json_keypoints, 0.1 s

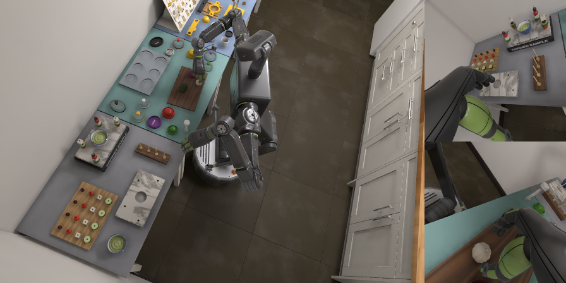R 268 -243 85, -1 0 -100, -17 99 0, 55, tips 15 12 124, 23 82 125, 7 82 126, -10 40 66, -22 39 60. L 291 368 387, 0 -1 -100, -98 -19 0, 96, tips 15 12 123, 21 -106 124, 4 -106 125, -13 -107 122, -28 -104 102. Base. Camera 354 901 1593, -10 -41 -91, -99 -2 12
{"right": {"points": [269.8, -243.1, 204.5, 274.3, -280.1, 84.5, 261.8, -206.5, 84.5], "thumb": [15.2, 11.9, 124.4], "index": [23.4, 81.5, 125.4], "middle": [6.8, 81.5, 125.5], "ring": [-9.8, 40.2, 66.0], "little": [-21.7, 38.8, 59.6]}, "left": {"points": [291.5, 368.7, 506.6, 234.5, 356.3, 386.8, 348.3, 378.9, 386.5], "thumb": [15.0, 12.0, 123.1], "index": [21.1, -105.7, 124.2], "middle": [4.0, -106.2, 125.3], "ring": [-12.6, -106.9, 121.5], "little": [-28.2, -104.4, 102.2]}, "base": [0.0, 0.0, 0.000]}

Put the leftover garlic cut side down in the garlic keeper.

{"right": {"points": [269.7, -243.0, 204.2, 274.1, -279.4, 84.1, 261.8, -206.9, 84.2], "thumb": [15.2, 13.9, 124.4], "index": [23.4, 79.5, 125.4], "middle": [6.7, 79.6, 125.6], "ring": [-9.8, 39.8, 65.4], "little": [-21.5, 38.8, 59.6]}, "left": {"points": [291.6, 368.8, 506.6, 234.6, 356.4, 386.7, 348.4, 379.0, 386.5]}, "base": [0.0, 0.2, 0.000]}
